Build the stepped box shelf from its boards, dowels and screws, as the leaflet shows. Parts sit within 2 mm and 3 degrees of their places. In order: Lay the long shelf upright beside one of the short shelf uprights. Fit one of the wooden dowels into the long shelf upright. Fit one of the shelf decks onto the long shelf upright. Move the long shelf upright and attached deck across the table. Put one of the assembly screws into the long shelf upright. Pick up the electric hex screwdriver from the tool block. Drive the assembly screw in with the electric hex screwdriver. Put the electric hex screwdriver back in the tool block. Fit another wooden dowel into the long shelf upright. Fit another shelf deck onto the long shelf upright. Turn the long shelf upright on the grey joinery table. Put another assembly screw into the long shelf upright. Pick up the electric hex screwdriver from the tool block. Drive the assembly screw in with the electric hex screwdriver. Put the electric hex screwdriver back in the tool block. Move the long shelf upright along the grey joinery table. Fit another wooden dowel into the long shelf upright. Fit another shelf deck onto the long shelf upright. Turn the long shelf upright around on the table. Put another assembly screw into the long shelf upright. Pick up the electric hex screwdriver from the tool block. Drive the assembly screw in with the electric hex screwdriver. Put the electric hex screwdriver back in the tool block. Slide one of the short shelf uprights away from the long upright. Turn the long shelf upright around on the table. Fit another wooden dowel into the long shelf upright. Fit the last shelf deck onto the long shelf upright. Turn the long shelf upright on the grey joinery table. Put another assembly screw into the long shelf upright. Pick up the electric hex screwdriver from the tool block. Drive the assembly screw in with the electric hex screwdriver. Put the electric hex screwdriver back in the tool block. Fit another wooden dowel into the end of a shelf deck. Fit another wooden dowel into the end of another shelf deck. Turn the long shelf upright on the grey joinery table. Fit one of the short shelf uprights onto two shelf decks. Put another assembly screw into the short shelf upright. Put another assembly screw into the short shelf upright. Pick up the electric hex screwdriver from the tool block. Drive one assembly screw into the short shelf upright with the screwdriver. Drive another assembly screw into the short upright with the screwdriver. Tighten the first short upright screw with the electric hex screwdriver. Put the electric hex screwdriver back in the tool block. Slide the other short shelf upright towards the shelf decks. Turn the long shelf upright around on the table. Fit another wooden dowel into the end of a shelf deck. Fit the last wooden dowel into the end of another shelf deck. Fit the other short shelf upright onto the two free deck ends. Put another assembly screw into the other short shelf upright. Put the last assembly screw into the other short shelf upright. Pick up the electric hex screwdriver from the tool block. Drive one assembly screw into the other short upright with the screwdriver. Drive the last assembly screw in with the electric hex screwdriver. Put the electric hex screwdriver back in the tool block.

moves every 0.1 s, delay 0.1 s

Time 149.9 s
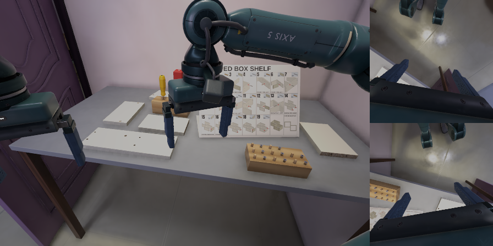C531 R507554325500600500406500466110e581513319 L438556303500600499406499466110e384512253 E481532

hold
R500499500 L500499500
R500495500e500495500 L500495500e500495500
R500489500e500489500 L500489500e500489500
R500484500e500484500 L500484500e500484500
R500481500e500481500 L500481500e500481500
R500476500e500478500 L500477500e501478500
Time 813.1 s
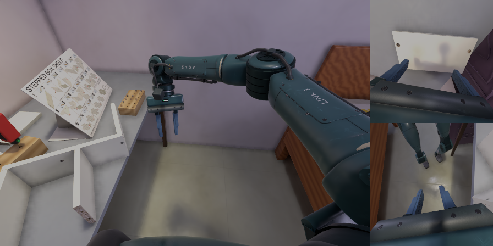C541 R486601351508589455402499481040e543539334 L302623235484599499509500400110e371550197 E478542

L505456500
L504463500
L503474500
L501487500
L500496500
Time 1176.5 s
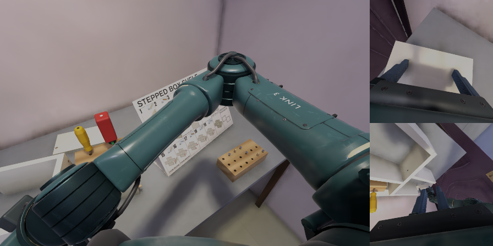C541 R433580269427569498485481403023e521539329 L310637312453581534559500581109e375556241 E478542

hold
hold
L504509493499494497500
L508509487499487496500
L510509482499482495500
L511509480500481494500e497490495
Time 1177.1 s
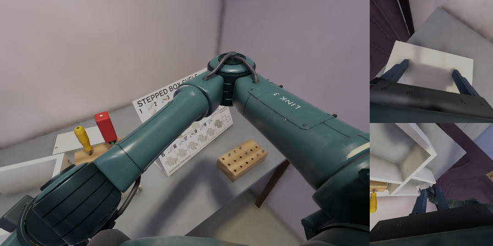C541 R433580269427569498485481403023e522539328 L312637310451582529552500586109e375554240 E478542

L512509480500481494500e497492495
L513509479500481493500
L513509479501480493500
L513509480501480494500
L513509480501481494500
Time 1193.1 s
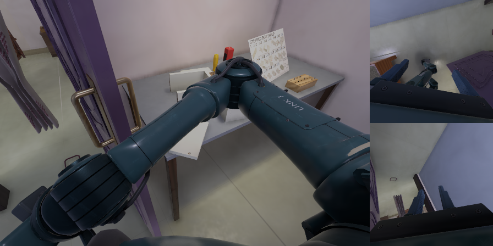C541 R436580271427568495479470407036e526542330 L391557210491600499493500600109e415529143 E478542

R519499515472516499500
R518500515471516499500
R518501515471516499500
R518501516471515498500
R518501516471515498500
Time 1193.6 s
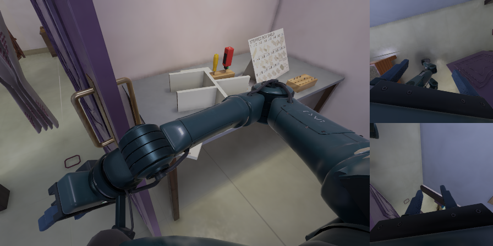C541 R446580279424562480454427449044e548555332 L391557210491600499493500600109e414529143 E478542

R517502517471515497500
R518503517471515497500
R518503518471514497500
R518504518470514497500
R517505519470514497500
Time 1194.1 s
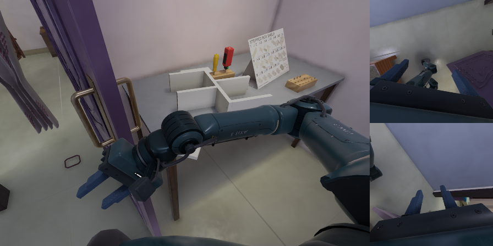C541 R456581289421552469443418508044e570563328 L391557210491600499493500600109e414529143 E478542

R518505519471514496500
R518505520471513496500
R518506521470513497500
R519508521470513497500
R520508521470513497500
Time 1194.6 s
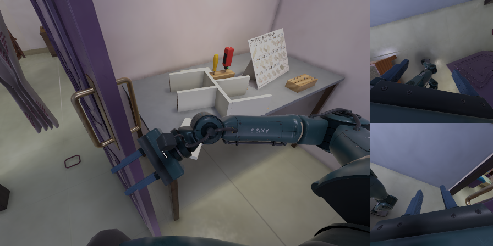C541 R466584300415539464447443564044e587566320 L391557210491600499493500600109e414529143 E478542

R520508522470513497500
R520509523470513497500
R521510523470512498500
R522511523470512498500
R522511524470512498500
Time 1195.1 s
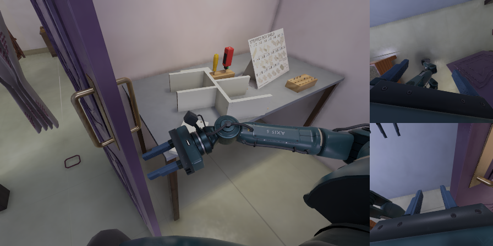C541 R476588311409525467463487592044e599569310 L391557210491600499493500600109e414529143 E478542

R523512525469513499500
R525513525469513499500
R526513525470513500500
R526513526470513501500
R528514527470513501500e510496490
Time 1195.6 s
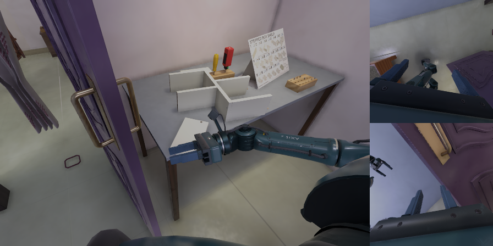C541 R491595326402510481487547587044e607570301 L391557210491600499493500600109e414529143 E478542

R530515528470513501500
R531516528470514502500
R533517529471514503500
R535517530471515504500
R537517530471515504500
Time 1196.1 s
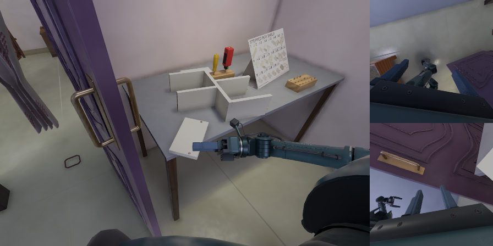C541 R508604342400501503502587550044e612569295 L391557210491600499493500600109e414529143 E478542

R540518530472515505500
R540518530474516505500
R534515525479514504500
R526510519484510504500
R514505510492505502500
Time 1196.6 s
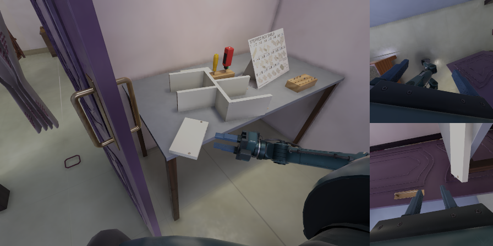C541 R526612356404500527502600507044e615567291 L391557210491600499493500600109e414529143 E478542

R504502503
R500501500500500500500
hold
R499500500
hold
hold
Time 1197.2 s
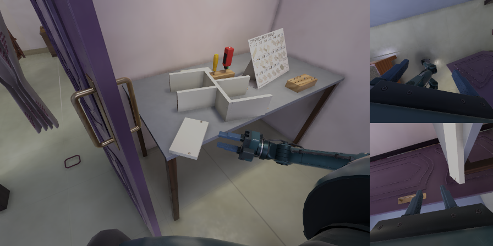C541 R530614359405500532500600499044e615567291 L391557210491600499493500600109e414529143 E478542

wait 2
R496513502
R491528504
R486541505e476532507
R484547506500501500500e470535508
R481542507
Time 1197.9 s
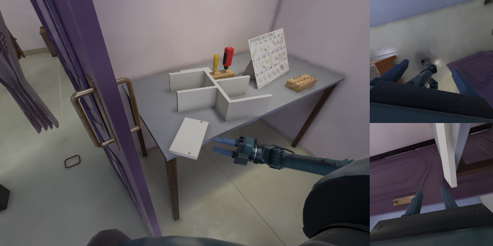C541 R526624360405500531500600499044e609576293 L391557210491600499493500600109e414529143 E478542

R479533507
R477519508500500500500
R476509509
R477503509
R479501508
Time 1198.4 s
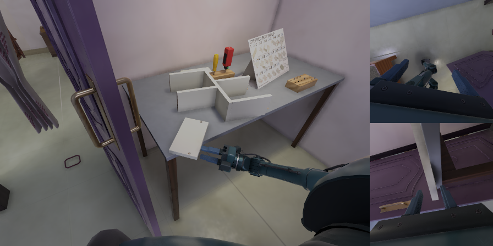C541 R514639364405499531499600500044e593589297 L391557210491600499493500600109e414529143 E478542

R482500506
R486500505
R493500503
hold
hold
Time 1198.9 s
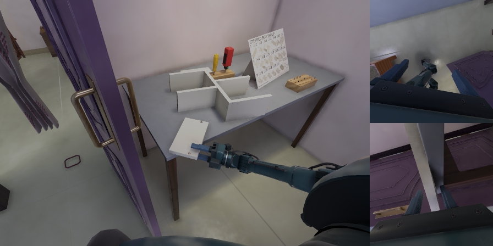C541 R506639367405499532499600500044e588591299 L391557210491600499493500600109e415529143 E478542

hold
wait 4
R501500500501500500460
R501500500501500500460
R500500500500500500460
hold
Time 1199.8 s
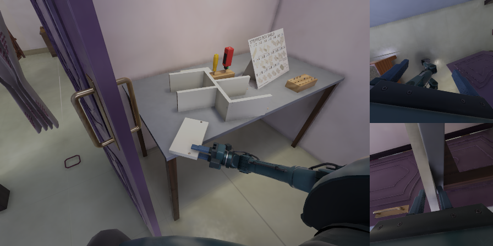C541 R506639367405499532499600500027e588591299 L391557210491600499493500600109e414529143 E478542

hold
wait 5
R499499500
hold
hold
R500499500
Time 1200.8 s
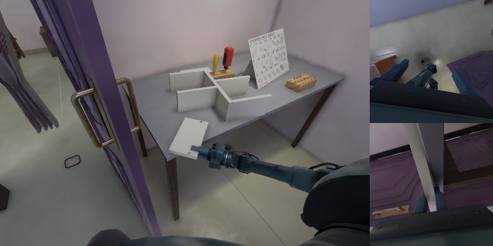C541 R506639367405500532499600500018e588591299 L391557210491600499493500600109e414529143 E478542

hold
R500497500
R500489500
R500479500
R500468500
R499462500
R499463500
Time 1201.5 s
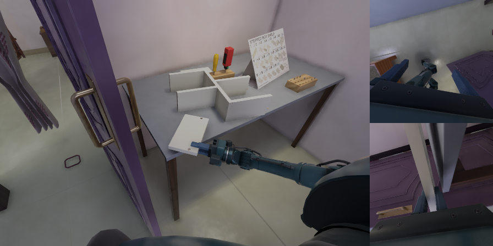C541 R506631367405500532500600499018e594587299 L391557210491600499493500600109e414529143 E478542

R500470499
R500483499
R500494500
hold
hold
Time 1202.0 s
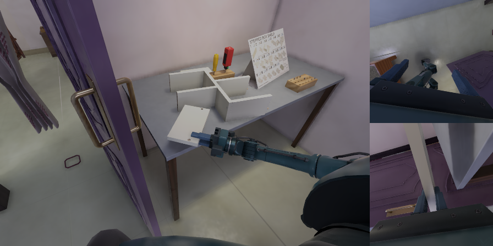C541 R506619367405500532500600499018e600581299 L391557210491600499493500600109e414529143 E478542

R499485496504496498500
R498469491508491495500
R499456485512487492500
R501451479513484491500
R504449474514484489500
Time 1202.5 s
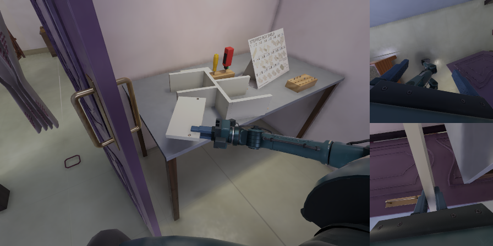C541 R505605362402506518508599511018e605573301 L391557210491600499493500600109e414529143 E478542

R508452469514485488500
R514457464513486487500
R518462460513487487500
R522469456512490487500
R524477452511492488500
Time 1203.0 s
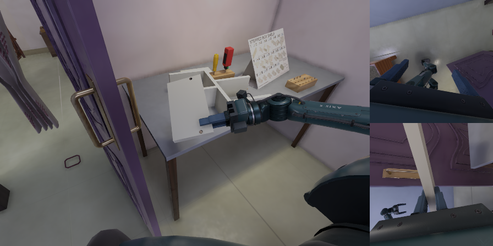C541 R512582343404529496525589539018e617548297 L391557210491600499493500600109e414529143 E478542

R525485450509494489500
R524491451508495491500e515461457
R520496460506497494500
R514498471504498497500
R507500485502499498500
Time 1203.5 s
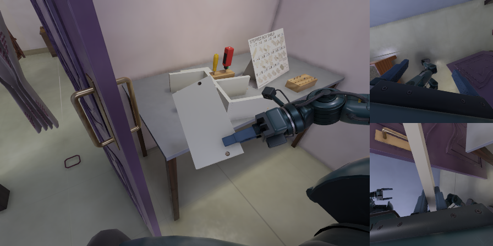C541 R524577321411546494536577553018e626527277 L391557210491600499493500600109e414529143 E478542

hold
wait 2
R500499500
hold
hold
B500498500
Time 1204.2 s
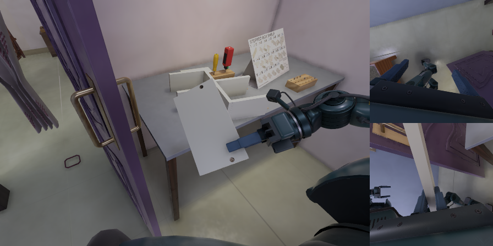C541 R526577317412548494537575554018e626524273 L391557210491600499493500600109e414529143 E478542

R500499500501500502500 B501496500
B502495501
B502493501
R500499500500500500500 B502491501
B502489501
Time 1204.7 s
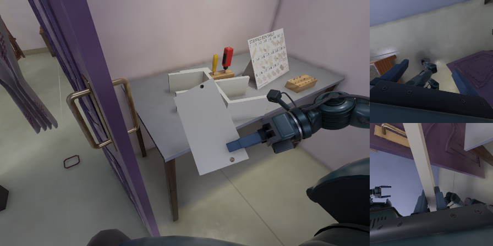C541 R526577317412547494537576554018e626524273 L391557210491600499493500600109e414529142 E478542

B503488502
B504486502
B504484502
B504483502
B504481502
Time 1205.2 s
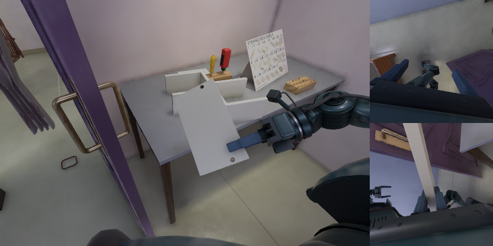C541 R526577317412547494537576554018e626524272 L391557210491600499493500600109e414529142 E478542

B505479502
B506478503
B506477503
B506475503
B506473503
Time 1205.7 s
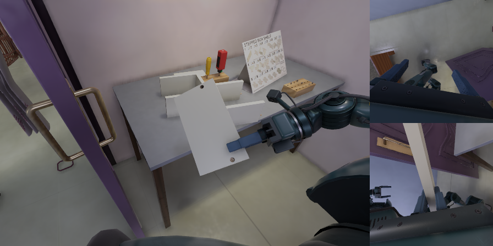C541 R526577317412547494537576554018e627524273 L391557210491600499493500600109e414529143 E478542

B507472503
B507471503
B508470504
B508468504
B508467504
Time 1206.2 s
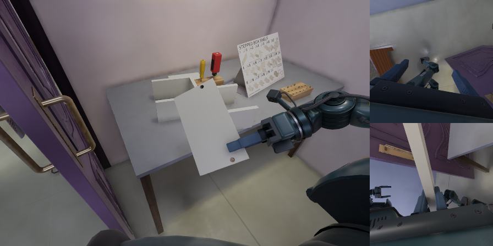C541 R526577317412547494537576554018e625524272 L391557210491600499493500600109e413529142 E478542

B508466504
B509465504
B509464504
B509464504
B509463505
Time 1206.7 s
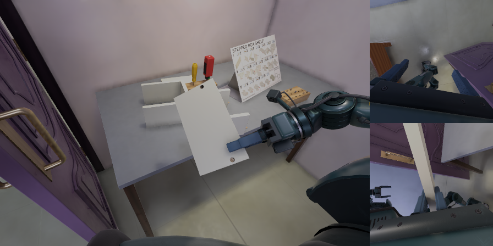C541 R526577317412547494537576554018e625524272 L391557210491600499493500600109e413529142 E478542

B509462505
B510461505
B510461504
B510460504
B510460505
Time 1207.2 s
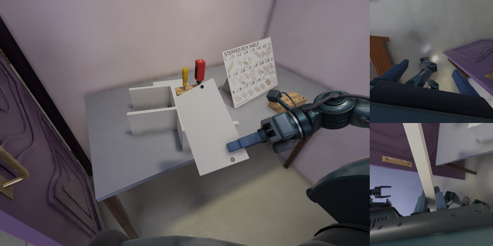C541 R526577317412547494537576554018e625524272 L391557210491600499493500600109e413529141 E478542

B510459505
B510459505
B510459505
B510459505
B510459505
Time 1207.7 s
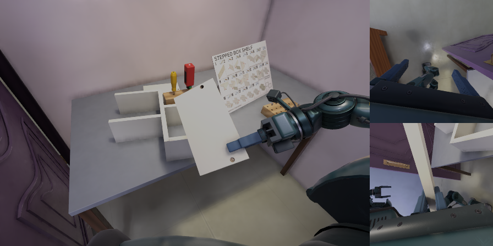C541 R526577317412547494537576554018e625524272 L391557210491600499493500600109e412529141 E478542

B510459505
B510459505
B510460505
B510460505
B510460504
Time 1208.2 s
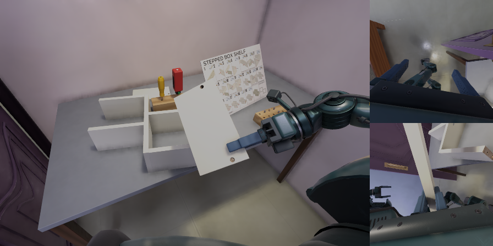C541 R526577317412547494537576554018e626524273 L391557210491600499493500600109e414529143 E478542

B510460504
B510461505
B509462505
B509462504
B509463504
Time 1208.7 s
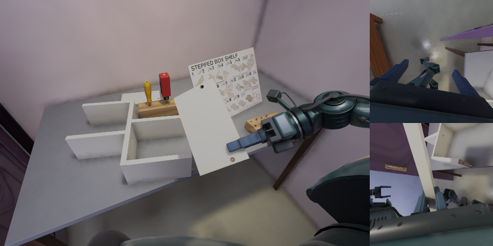C541 R526577317412547494537576554018e625524272 L391557210491600499493500600109e413529142 E478542

B509464505
B509465505
R499499500 B509466504
B508467503
B508468504
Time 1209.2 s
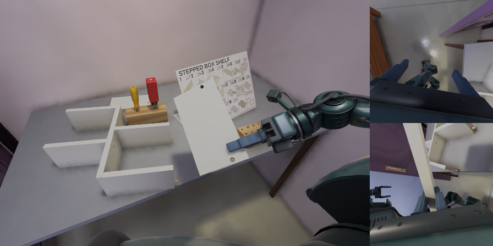C541 R526577317412547494537576554018e625524272 L391557210491600499493500600109e413529142 E478542

B507469504
B507470504
B507471503
B507473503
B506475503
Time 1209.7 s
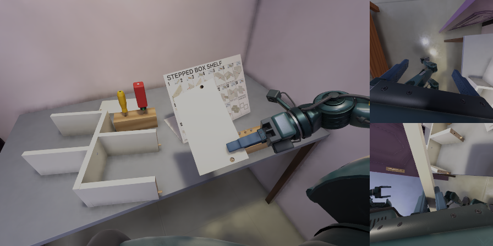C541 R526577317412547494537576554018e625524272 L391557210491600499493500600109e413529142 E478542

B506476503
B506477503
B505479502
B505480502
B504482502
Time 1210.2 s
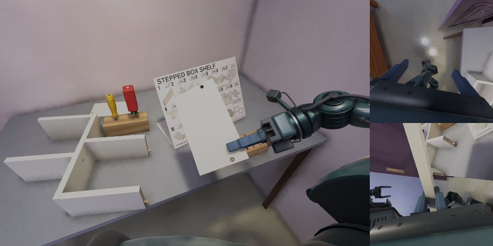C541 R526577317412547494537576554018e626524272 L391557210490600499493500600109e413529142 E478542

B504484502
B504485502
B503487502
B503489501
B502491501
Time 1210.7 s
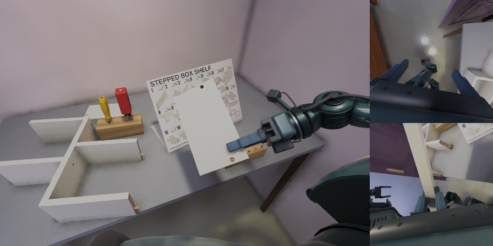C541 R526577317412547494537576554018e626524273 L391557210490600499493500600109e414529142 E478542

B502492501
B501494501
B501496500
B501497500
hold
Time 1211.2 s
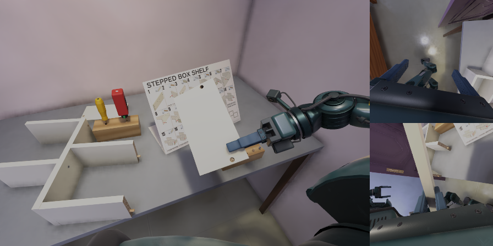C541 R526577317412547494537576554018e626524273 L391557210491600499493500600109e414529143 E478542

hold
hold
R499503501506493500500 L498501509501508499460e492498504
R498507503511486500500 L496502521502518498460e486490508
R495511505516481501500 L495503531503526497460e478490513
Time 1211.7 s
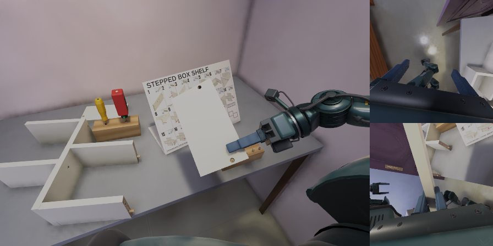C541 R525578317413548490533573560018e626525275 L390557213492600501501499600101e413529144 E478542

R494515505519478501500 L497505535503530497460e474490517
R492518505521476500500 L500507537504532497460e471495520
R490519506521476500500 L504508538504533497461e468502522
R488520507521476500500 L507510538504533497500e466508526
R487521508521475500500 L510512537504533498500e468510527
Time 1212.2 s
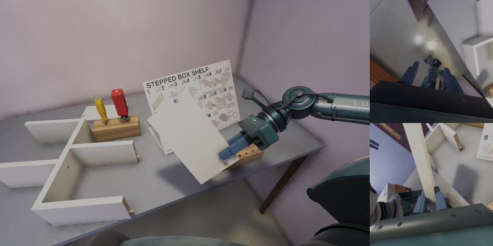C541 R522586320420555474504548588018e623537288 L389560230500600509550492586061e398525153 E478542

R485521509521475500500 L514513536505533498500e471510530
R483521510520476500500 L518513536505532498500
R480521511520476499500 L520514536505532498500
R478521512520475498500 L523516535504533499500
R475520512519475498500 L526517535504533499500
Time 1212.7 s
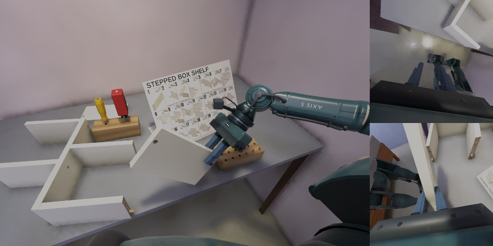C541 R513598325438569464461512591018e611552305 L397567250511598513590484540040e382530170 E478542

R473519513518475498500 L528518534505532499500
R471518514518475497500 L530519533505532499500
R468515515518475496500 L532519532505533499500
R465513516517474495500 L534520531505533499500
R464510517517474494500 L535520529506532500500
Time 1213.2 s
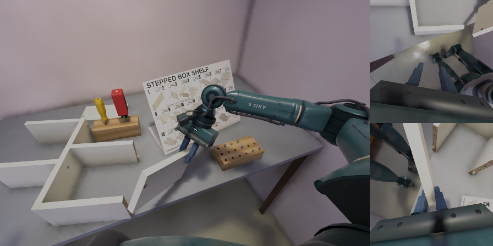C541 R498609332461586467422488561018e589562320 L413577268521597511596482479040e370539196 E478542

R461506517517475493500e442495522 L536520528506532500500e498519552
R459503517516475492500e439489519 L537520527506532500500
R458499517516475491500 L537520527506532500500
R458496517515477491500 L538520525506532500500
R464493514512481492500 L538519524506532500500
